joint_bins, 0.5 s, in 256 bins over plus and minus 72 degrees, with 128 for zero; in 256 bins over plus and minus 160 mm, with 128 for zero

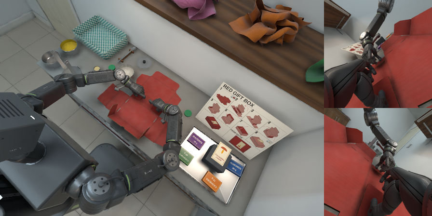R joints 54 29 -69 61 121 -54 -83, 562 -66 17, 3 35 -94, 7 93 35, 28, tips 13 11 90, 13 68 91, 5 36 62, -9 33 56, -18 33 50. L joints 49 28 -62 68 110 -49 -73, 558 43 19, 6 -35 -93, -15 92 -36, 28, tips 13 -12 91, 13 -68 91, 5 -37 63, -8 -34 56, -18 -33 51. Torso joints 685. Base. Camera 206 -308 967, 37 19 -91, 61 -79 8

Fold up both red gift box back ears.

142 137 118 144 115 127 152 91 128 128 128 128 128 128 128 128 128 128 128 128 128 128 128 143 138 116 143 117 124 154 91 129 128 129 128 128 128 128 128 128 128 128 128 128 128 128 128 128 128 128
